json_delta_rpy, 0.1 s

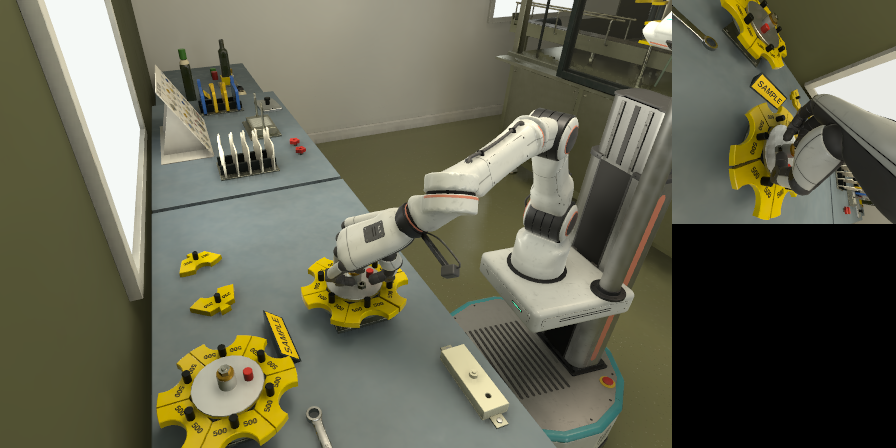R 686 219 95, -6 -40 -91, 99 -15 0, 12, tips 24 43 155, 25 90 156, 9 62 105, -14 57 93, -30 55 85. Camera 894 895 700, -19 -82 -55, -97 24 -3

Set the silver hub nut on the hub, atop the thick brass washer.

{"arm": {"position": {"x": 0.6, "y": -0.5, "z": -2.2}, "rotation": {"roll": 0.0, "pitch": 0.0, "yaw": 0.3}}}
